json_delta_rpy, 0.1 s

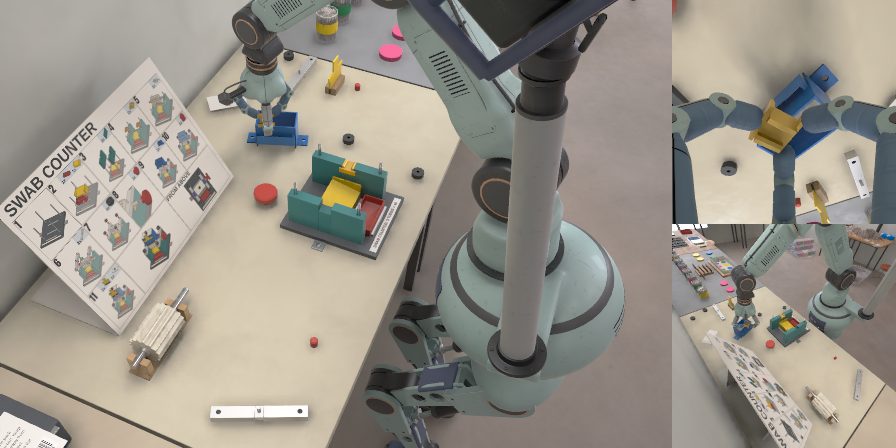R 490 -129 97, 6 -7 -100, 55 -83 9, 32, tips 0 -26 132, 20 12 132, -20 12 132. Base. Camera -32 784 1013, 23 -60 -77, -92 -39 2

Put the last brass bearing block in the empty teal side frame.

{"arm": {"position": {"x": -23.4, "y": 9.1, "z": 8.4}, "rotation": {"roll": -0.4, "pitch": -0.8, "yaw": -3.7}, "grip": 0.12}}
